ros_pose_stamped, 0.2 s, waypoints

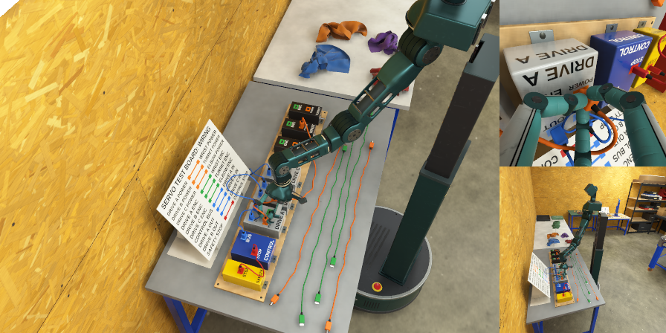R 338 482 89, 7 61 -79, 26 75 60, 6, tips 0 -2 144, 12 7 150, -15 9 151. Base. Camera -170 1250 1556, 37 -50 -78, -84 -55 -5
pose: {position: {x: 0.3383, y: 0.4822, z: 0.0891}, orientation: {x: -0.136, y: -0.936, z: -0.325, w: 0.011}}
gripper: {position: 0.0062}
thumb: {thumb_x: 0.0000, thumb_y: -0.0023, thumb_z: 0.1435}
index: {index_x: 0.0125, index_y: 0.0072, index_z: 0.1505}
middle: {middle_x: -0.0152, middle_y: 0.0088, middle_z: 0.1511}
base: {forward: 0.0000, left: 0.0000, turn_left: 0.000}

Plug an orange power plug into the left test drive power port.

pose: {position: {x: 0.3388, y: 0.4829, z: 0.0890}, orientation: {x: -0.137, y: -0.937, z: -0.319, w: 0.013}}
gripper: {position: 0.0000}
thumb: {thumb_x: 0.0000, thumb_y: 0.0027, thumb_z: 0.1405}
index: {index_x: -0.0005, index_y: 0.0002, index_z: 0.1435}
middle: {middle_x: -0.0022, middle_y: 0.0008, middle_z: 0.1441}
base: {forward: 0.0002, left: 0.0000, turn_left: 0.000}
